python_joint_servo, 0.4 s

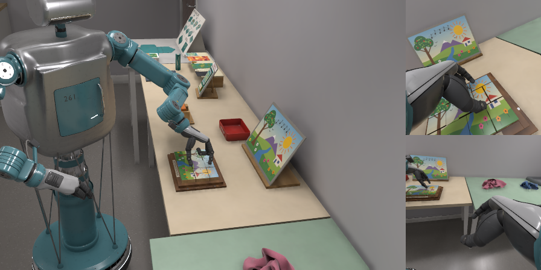R joints 32 50 -13 97 88 -71 6, 497 -271 141, -20 54 -82, 94 34 0, 34, tips 15 13 124, 15 80 126, 6 44 74. L joints 56 34 -64 102 15 -89 115, 576 190 69, 30 -25 -92, -63 -78 0, 36, tips 15 -11 124, 15 -82 125, 7 -44 74. Torso joints 297. Base. Camera 1354 -783 842, -55 69 -47, 77 63 3
right.servo_j([0.551, 0.877, -0.235, 1.687, 1.529, -1.231, 0.098])
right.gripper.move(0.034)
right.move_thumb(0.015, 0.013, 0.124)
right.move_index(0.015, 0.080, 0.126)
right.move_middle(0.006, 0.044, 0.074)
left.servo_j([0.974, 0.599, -1.113, 1.784, 0.262, -1.550, 2.007])
left.gripper.move(0.036)
left.move_thumb(0.015, -0.011, 0.124)
left.move_index(0.015, -0.082, 0.125)
left.move_middle(0.007, -0.044, 0.074)
torso.move(0.297)
base.move(0.000, 0.000, 0.000)

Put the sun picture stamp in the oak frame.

right.servo_j([0.552, 0.878, -0.235, 1.690, 1.529, -1.232, 0.101])
right.gripper.move(0.033)
right.move_thumb(0.015, 0.012, 0.124)
right.move_index(0.015, 0.080, 0.125)
left.servo_j([1.044, 0.676, -1.075, 1.895, 0.365, -1.632, 1.977])
left.gripper.move(0.047)
left.move_thumb(0.015, -0.004, 0.124)
left.move_index(0.015, -0.090, 0.125)
left.move_middle(0.007, -0.043, 0.074)
torso.move(0.296)
